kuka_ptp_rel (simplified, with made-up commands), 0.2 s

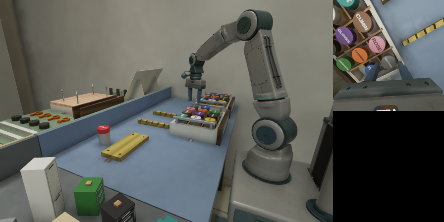R joints 30 16 -10 101 3 63 -104, 429 -287 124, 0 0 -100, 90 -44 0, 53. Torso joints 366. Base. Camera 181 673 363, 38 -87 -30, -91 -41 2

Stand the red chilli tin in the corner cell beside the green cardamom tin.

PTP_REL {A1 -3.80, A2 -1.04, A3 0.36, A4 -0.43, A5 -0.31, A6 1.39, A7 10.10}
